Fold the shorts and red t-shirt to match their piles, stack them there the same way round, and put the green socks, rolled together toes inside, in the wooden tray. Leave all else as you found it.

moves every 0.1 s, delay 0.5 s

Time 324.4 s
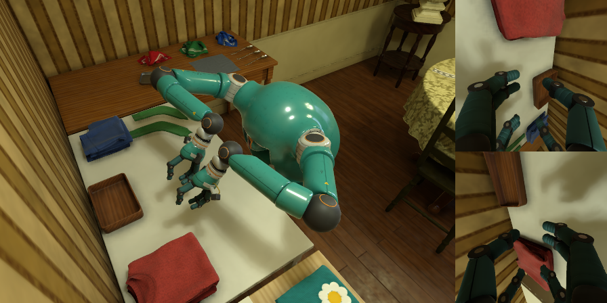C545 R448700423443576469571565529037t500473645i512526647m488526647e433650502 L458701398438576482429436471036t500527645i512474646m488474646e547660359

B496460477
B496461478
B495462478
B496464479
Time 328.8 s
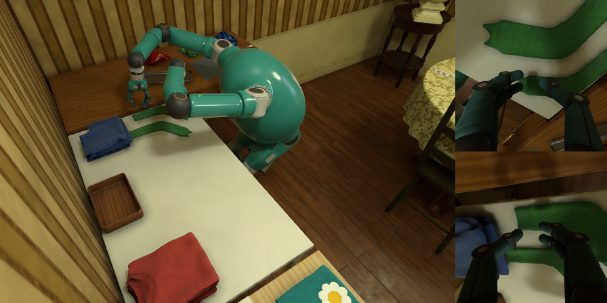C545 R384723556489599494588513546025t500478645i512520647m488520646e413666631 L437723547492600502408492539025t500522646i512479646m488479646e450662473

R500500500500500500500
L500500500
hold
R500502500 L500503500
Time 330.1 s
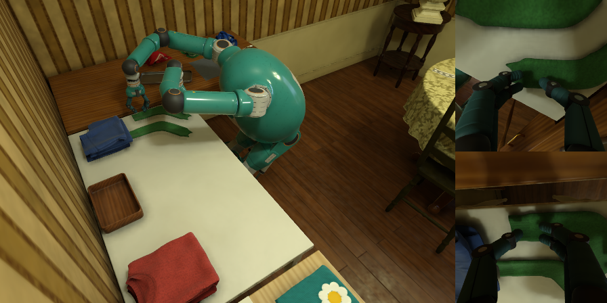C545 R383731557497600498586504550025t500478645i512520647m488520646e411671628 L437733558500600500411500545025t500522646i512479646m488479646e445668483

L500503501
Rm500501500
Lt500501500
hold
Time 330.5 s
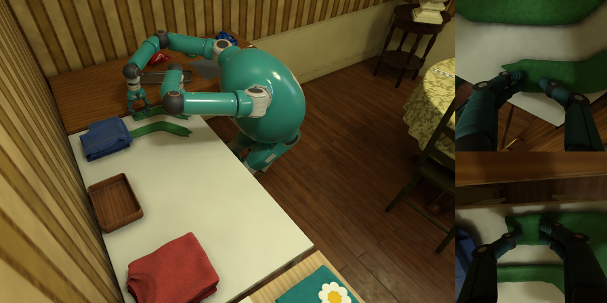C545 R383736556498600499586502550025t500478645i512520647m488520646e411673626 L436737558500600500411500545025t500522646i512479646m488479646e445671484

Ri500501501 Lt500502500
Rt500503501i500497501m500497501 Lt500497500i500503500m500504500
Rt500504500i500496500m500496500 Li500504500
Rt500505500i500495500m500496500 Lt500496500m500505500
Rt500505500i500495500m500495500 Lt500496500i500504500m500505500
Rt500505500i500495500 Lt500496500i500504500
Rt500505500i500496500m500496500 Lt500496500i500504500m500504500
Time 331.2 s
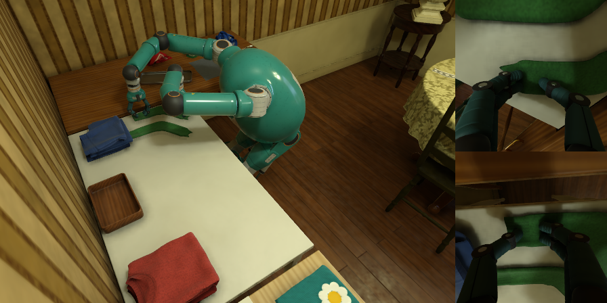C545 R383736556498600499586502550025t500478645i512520646m488520646e411673626 L436737559500600500411500545024t500521645i512480646m488480646e445671484

Rt500505500i500495500m500495500 Lt500496500i500504500m500504500
Rt500505500 Lt500496500i500504500m500504500
Rt500505500i500496500m500496500 Lt500496500i500504500m500504500
Rt500505500i500495500m500495500 Lt500496500i500504500m500504500
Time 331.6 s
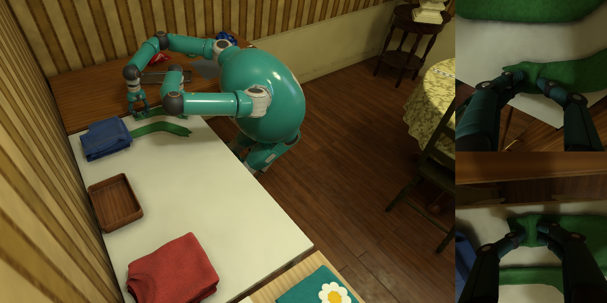C545 R383736556498600499586502550014t500484646i512515646m488515646e411673626 L436737559500600500411500545015t500517645i512484646m488485646e445671484

Rt500505500 Lt500496500i500504500m500504500
Rt500505500i500495500m500495500 Lt500496500i500504500m500504500
Rt500505500i500495500m500495500 Lt500495500i500504500m500505500
R500503500t500505500i500495500m500494500 Lt500495500i500504500m500505500
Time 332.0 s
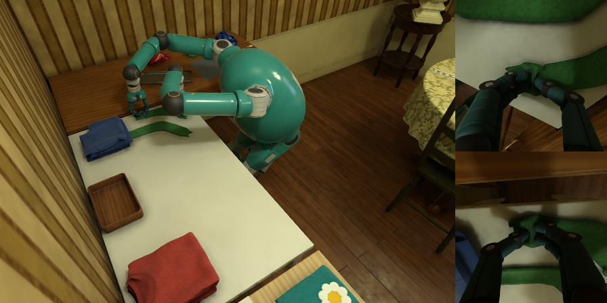C545 R383736556498600499586502550004t500490645i512511646m488511646e411673626 L436737559500600500411500545007t500513645i512489646m488490646e445671484

Rt500501499i500494499m500493499 Lt500497500i500504500m500505500
Rt500508496i500493497m500493497 Lt500501500i500505500m500505500
Rt500520489i500484492m500484492 Li500505500
Rt500530481i500477487m500477487 Lt500493497i500504498m500505498
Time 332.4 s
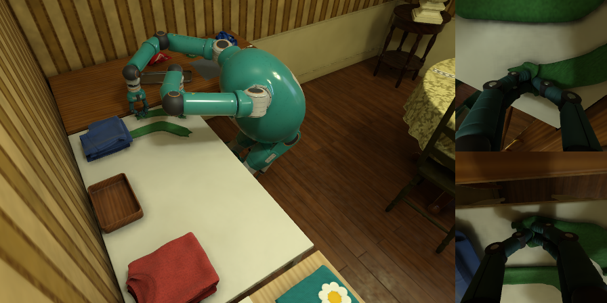C545 R383736556498600499586502550000t500494646i512508647m488508647e411673626 L436737559500600500411499545000t500510646i512493646m488494646e445671484

Rt500532479i500475486m500475486 Lt500481491i500511493m500513493
Lt500471483i500519488m500520487
Lt500469481i500521488m500522486
Li500520488
hold
Lt500472482
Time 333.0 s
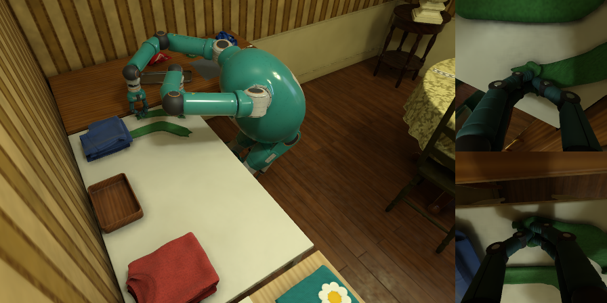C545 R384736556498600499586502550000t500496646i512506647m488506647e411673626 L436737559500600500411500545000t500508645i512498645m488499646e445671484

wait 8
R501499501 L501498499
R502494501 L500493499
R503488500 L499488498
R504484499 L498484498
R504483497 L497483497
R503484494e501489496 L496484495e500495498
R502487490499500501500 L498487490e504491492
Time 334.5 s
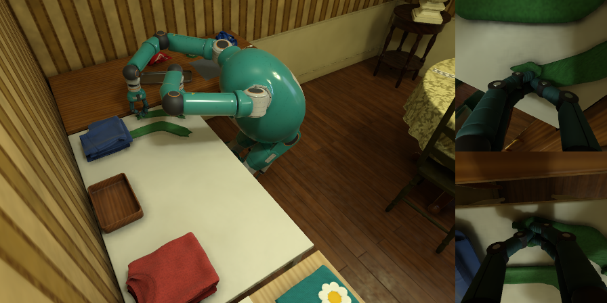C545 R384735556498600499586502550000t500496646i512505647m488506647e411672627 L436736559500600500411500545000t500507645i512498645m488499646e445670484

R501491486498500502500 L500490486e505491488
R501494484499500503500 L502493485e505495486
R500492483499500503500 L502493484e506494484
R501494483499500502500 L503495483e506496484
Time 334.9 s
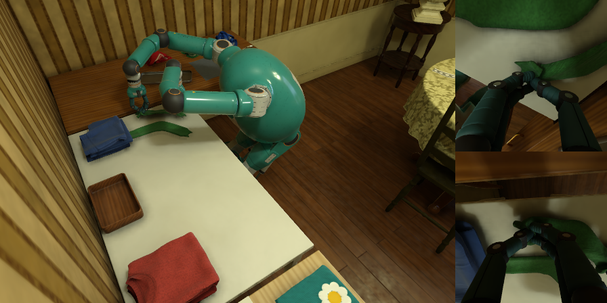C545 R386728555498600499586502551000t500496646i512505647m488506647e411669626 L435729557500600500411500545000t500507645i512498645m488499646e446667483

R501496483498500502500 L503497483
R500498483498500502500 L502498483
R501498483499500502500 L502498483
R502500483499500502500 L502500483
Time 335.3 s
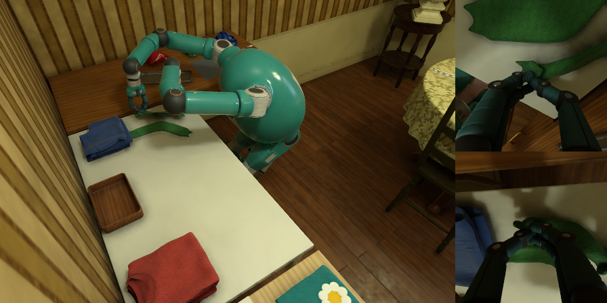C545 R386724548494600497586506550000t500496646i512505647m488506647e411667622 L435725551500600500411500545000t500507645i512498645m488499646e448664476

R503502483499500502500 L501501483
R503503483499500502500 L500503483
R503503484498500502500e500499487 L499504483
R504505484498500502500e500500488 L499505483
